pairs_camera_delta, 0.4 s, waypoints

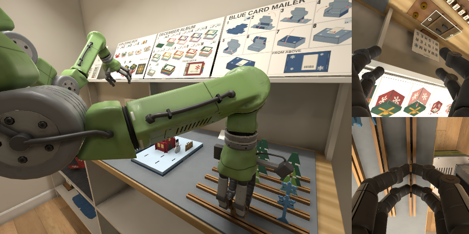R 135 197 365, 5 96 27, -62 24 -75, 0, tips 19 -5 145, 18 7 146, -18 6 146, -18 -6 146. L -324 -214 967, 20 56 80, -98 13 15, 85, tips 18 50 147, 18 -51 146, -18 -51 146, -18 51 146. Base. Camera 348, -5 -96 -27

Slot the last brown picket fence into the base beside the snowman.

R: position x=-22 y=-27 z=+31 rotation rx=+1.2 ry=+12.9 rz=+4.9 thumb thumb_x=+0 thumb_y=+28 thumb_z=-20 index index_x=+0 index_y=-43 index_z=-34 middle middle_x=+0 middle_y=-42 middle_z=-33 ring ring_x=+0 ring_y=+42 ring_z=-33 | L: position x=+0 y=+0 z=+0 rotation rx=-0.1 ry=+0.0 rz=+0.0 grip=-1 thumb thumb_x=+0 thumb_y=-1 thumb_z=+0 index index_x=+0 index_y=+0 index_z=+0 middle middle_x=+0 middle_y=+0 middle_z=+0 ring ring_x=+0 ring_y=+0 ring_z=+0
